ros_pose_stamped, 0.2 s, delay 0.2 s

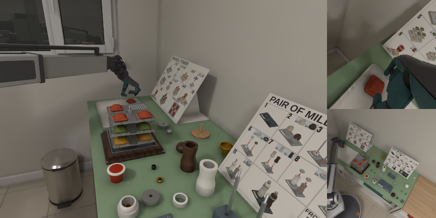R 502 734 36, -9 -7 -99, 87 48 -11, 25, tips 16 18 107, 16 79 105, 6 36 87, -8 31 78, -18 32 70. Base. Camera 633 -399 452, 6 92 -40, 100 -4 4
pose: {position: {x: 0.5025, y: 0.7339, z: 0.0364}, orientation: {x: -0.509, y: -0.859, z: 0.054, w: 0.019}}
gripper: {position: 0.0250}
thumb: {thumb_x: 0.0158, thumb_y: 0.0175, thumb_z: 0.1066}
index: {index_x: 0.0161, index_y: 0.0791, index_z: 0.1053}
middle: {middle_x: 0.0060, middle_y: 0.0361, middle_z: 0.0867}
ring: {ring_x: -0.0083, ring_y: 0.0309, ring_z: 0.0784}
little: {little_x: -0.0183, little_y: 0.0323, little_z: 0.0704}
base: {forward: 0.0000, left: 0.0000, turn_left: 0.000}

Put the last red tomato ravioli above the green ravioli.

pose: {position: {x: 0.5025, y: 0.7333, z: 0.0085}, orientation: {x: -0.510, y: -0.859, z: 0.051, w: 0.015}}
gripper: {position: 0.0249}
thumb: {thumb_x: 0.0158, thumb_y: 0.0173, thumb_z: 0.1066}
index: {index_x: 0.0161, index_y: 0.0795, index_z: 0.1058}
middle: {middle_x: 0.0060, middle_y: 0.0360, middle_z: 0.0868}
ring: {ring_x: -0.0083, ring_y: 0.0308, ring_z: 0.0781}
little: {little_x: -0.0181, little_y: 0.0329, little_z: 0.0711}
